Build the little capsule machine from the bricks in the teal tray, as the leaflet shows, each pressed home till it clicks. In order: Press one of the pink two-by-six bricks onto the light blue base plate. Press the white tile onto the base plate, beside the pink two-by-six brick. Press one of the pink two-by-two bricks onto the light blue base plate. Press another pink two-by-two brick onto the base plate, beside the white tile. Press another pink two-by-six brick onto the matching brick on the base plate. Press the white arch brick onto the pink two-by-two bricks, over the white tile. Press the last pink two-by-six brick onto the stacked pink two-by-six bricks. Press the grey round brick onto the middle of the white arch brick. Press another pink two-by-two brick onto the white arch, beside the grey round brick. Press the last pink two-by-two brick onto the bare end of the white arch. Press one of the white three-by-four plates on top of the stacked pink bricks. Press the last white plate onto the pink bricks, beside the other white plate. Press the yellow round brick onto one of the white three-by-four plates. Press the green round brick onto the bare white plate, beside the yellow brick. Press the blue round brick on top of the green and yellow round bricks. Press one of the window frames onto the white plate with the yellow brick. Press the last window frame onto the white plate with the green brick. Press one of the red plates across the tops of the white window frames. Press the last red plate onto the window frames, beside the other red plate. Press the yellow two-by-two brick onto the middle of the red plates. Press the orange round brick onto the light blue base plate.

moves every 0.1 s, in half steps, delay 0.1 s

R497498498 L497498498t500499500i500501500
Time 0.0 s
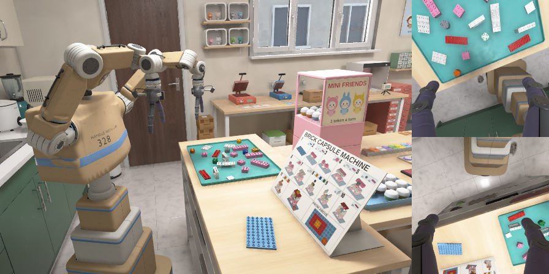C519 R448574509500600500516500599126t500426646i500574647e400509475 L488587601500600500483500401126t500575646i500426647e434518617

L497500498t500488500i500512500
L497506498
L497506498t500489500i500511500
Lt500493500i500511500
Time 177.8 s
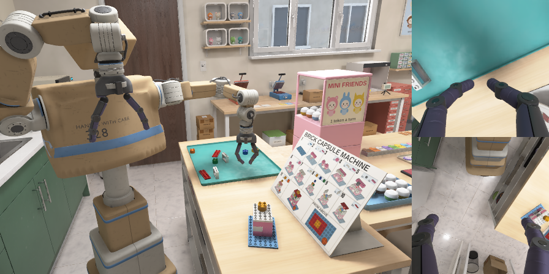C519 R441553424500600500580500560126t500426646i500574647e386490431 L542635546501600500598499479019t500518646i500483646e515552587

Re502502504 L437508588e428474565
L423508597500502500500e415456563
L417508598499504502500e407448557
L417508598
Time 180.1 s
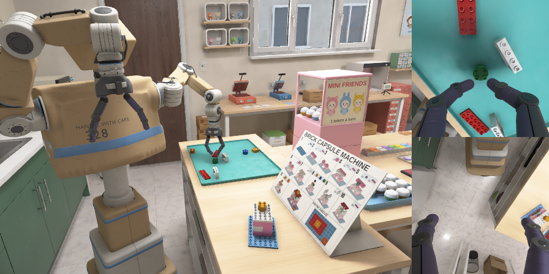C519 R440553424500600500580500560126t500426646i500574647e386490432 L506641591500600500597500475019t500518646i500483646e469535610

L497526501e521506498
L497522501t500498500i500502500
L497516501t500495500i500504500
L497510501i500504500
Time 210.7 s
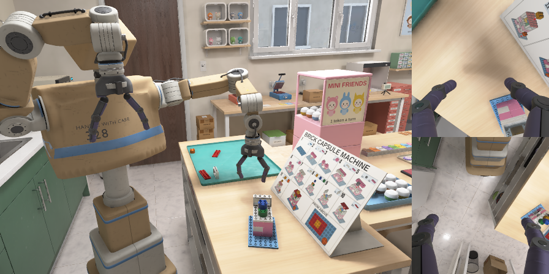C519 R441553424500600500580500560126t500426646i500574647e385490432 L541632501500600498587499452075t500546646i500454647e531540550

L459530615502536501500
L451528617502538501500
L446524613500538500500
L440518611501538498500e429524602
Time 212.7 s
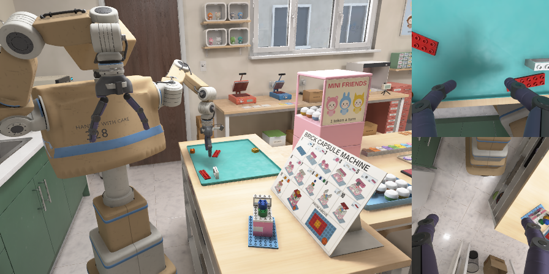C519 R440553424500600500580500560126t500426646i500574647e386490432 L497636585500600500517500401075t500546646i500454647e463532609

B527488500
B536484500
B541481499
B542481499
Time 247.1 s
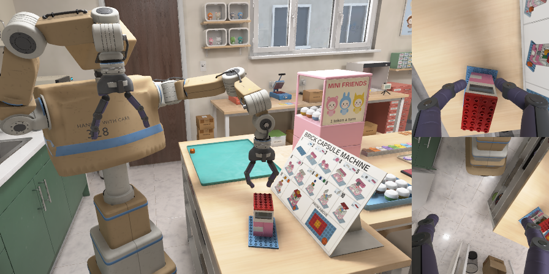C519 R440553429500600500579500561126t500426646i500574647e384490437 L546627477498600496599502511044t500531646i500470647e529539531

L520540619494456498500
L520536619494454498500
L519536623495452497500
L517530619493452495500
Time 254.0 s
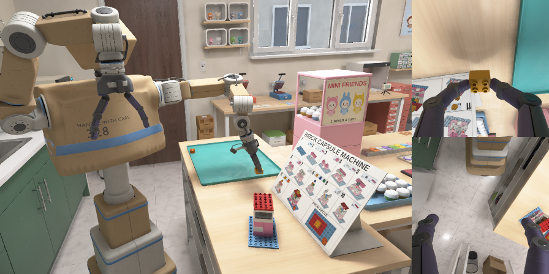C519 R440553429500600500580500561126t500426646i500574647e384490436 L552632517533594503492500600026t500521646i500479646e528546563

L480464381499514502500e503456383
L480462379500514500500e492454382
L479460376498514499500e482464385
L480462379500512500500e475478392
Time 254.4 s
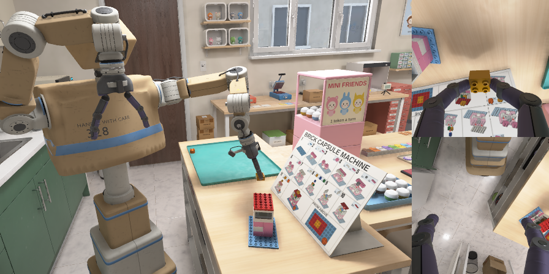C519 R440553429500600500579500561126t500426646i500574647e384490436 L547624487533595499503499600026t500521646i500479646e529534532

L478464378500512500500e467484394
L478468380498510499500e459488398
L481480394498508499500
L484494414498508499500
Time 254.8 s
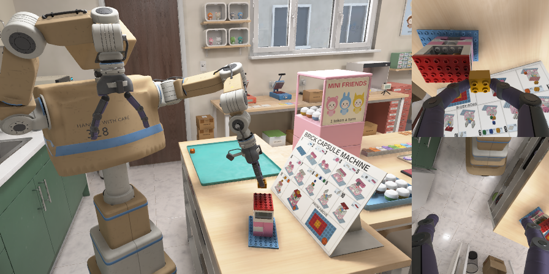C519 R440553429500600500579500561126t500426646i500574647e385490437 L544618464532595497511499599026t500521646i500479646e523531514

L489510446498506499500
L494518477
L496514492498502499500
hold
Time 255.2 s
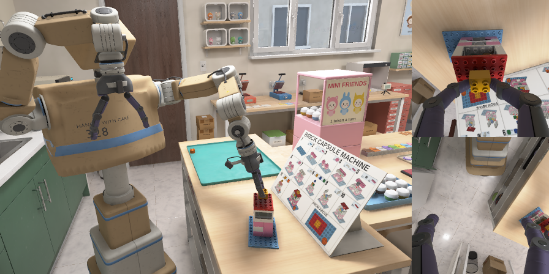C519 R440553429500600500579500561126t500426646i500574647e385490437 L542620450532595496514500599026t500521646i500479646e517534502

hold
hold
hold
hold
L498498503
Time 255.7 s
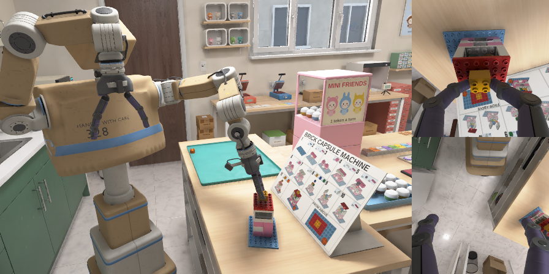C519 R440553429500600500580500561126t500426646i500574647e385490437 L542620450532595495515500599026t500521646i500479646e517534503

hold
L498496503
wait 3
L498502503
L499506504
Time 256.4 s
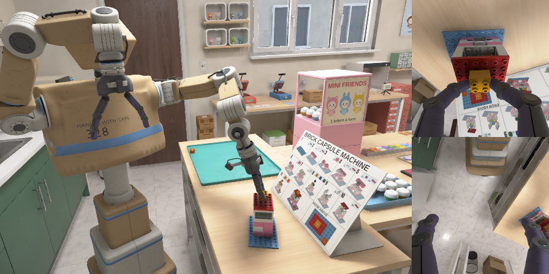C519 R440553429500600500579500561126t500426646i500574647e385490437 L542621450532595495515500599026t500521646i500479646e517534503

L499506502
L497502501
L497502501
L496504502
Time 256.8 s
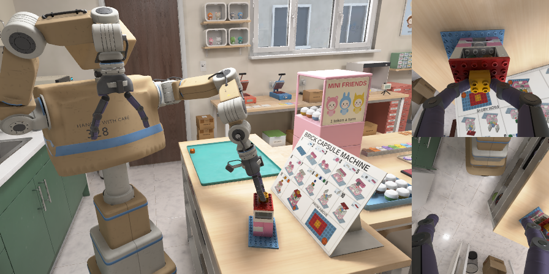C519 R440553429500600500579500561126t500426646i500574647e385490437 L543622451532595495515500599026t500521646i500479646e518535503

L499512502
L500520500
L499520502
hold
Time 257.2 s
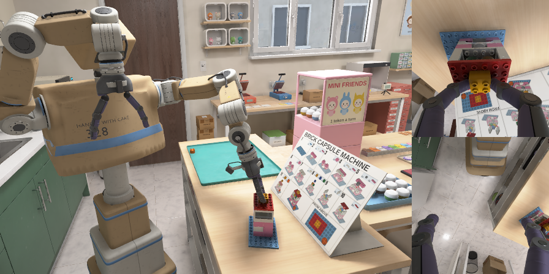C519 R439553429500600500579500561126t500426646i500574647e385490437 L543624450533594495515500599025t500521645i500479645e518537502

hold
L501512503501500503500
hold
hold
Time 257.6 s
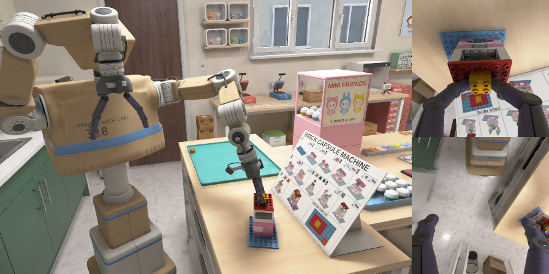C519 R439553429500600500580500561126t500426646i500574647e385490437 L543624450532595495515500599025t500521645i500480645e518537503

Lt500488496i500516495
L499508502t500496499i500506499
L499506502t500501500i500499500
L499502502t500503500i500497500
L498498503t500504500i500496500
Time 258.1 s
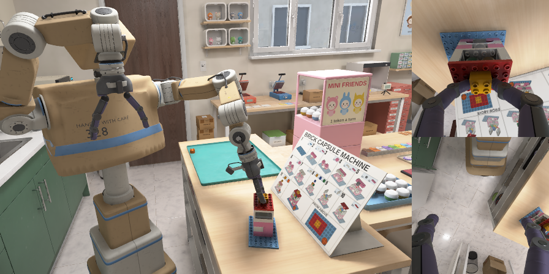C519 R439553429500600500579500561126t500426646i500574647e385490437 L543624450532595495515500599028t500523645i500478645e517537502

L498492503
L497474505
L494456513t500496501i500502501
L494454544500498500500t500494501i500504501e515466537
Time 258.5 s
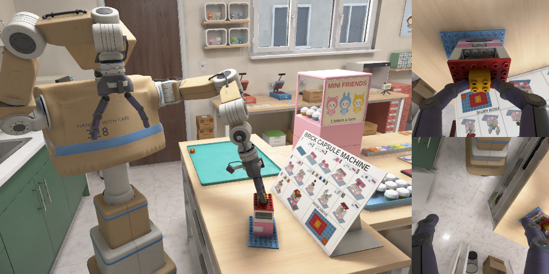C519 R440553429500600500579500561126t500426646i500574647e385490437 L543621451532595495515500599034t500526645i500475645e518534505

L496468580501496503500t500497500i500505500e526460564
L496496607502496508500t500496500i500503501e535478586
L495524619503494509500t500496500i500504500e539504595
L495538623503492509500t500499500i500501500
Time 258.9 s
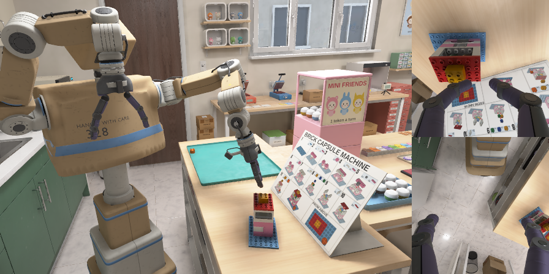C519 R439553429500600500579500561126t500426646i500574647e385490437 L542618469529596496513501599024t500520646i500479646e526529523

L489542621503492509500t500493498i500511497
L482542621502492511500t500499500i500501500
L476542622502492511500t500495499i500507498
L470540620502492511500t500502501i500497501
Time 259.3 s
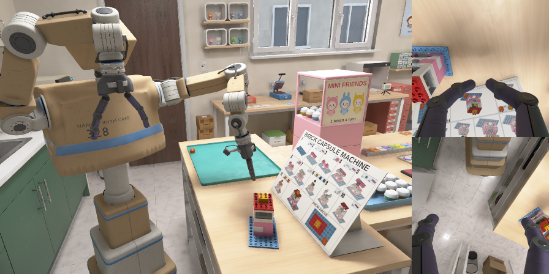C519 R440553429500600500579500561126t500426646i500574647e384490437 L540626492523597498507501600013t500516645i500486645e530534541

L465540617502492511500
L459540615502492511500
L452538611500492510500i500498501
L444536612500492510500
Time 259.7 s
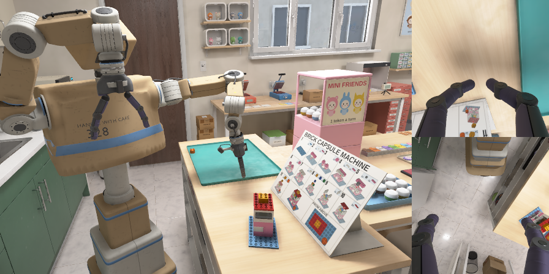C519 R440553429500600500579500561126t500426646i500574647e384490436 L532637521514599499501500600017t500517646i500483646e525546572

L439532609502492511500
Re505502503 L432528604502492511500e433524597
L425526604500490510500e424502596
L423516604500490510500e410488591
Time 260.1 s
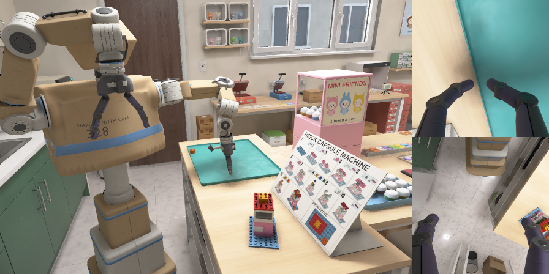C519 R440553429500600500579500561126t500426646i500574647e384490436 L520644542507600500495501600018t500517646i500482646e515553589

L420510601500492510500e396490586
L417502598500492510500
L416492600499492512500
L421484603498494510500
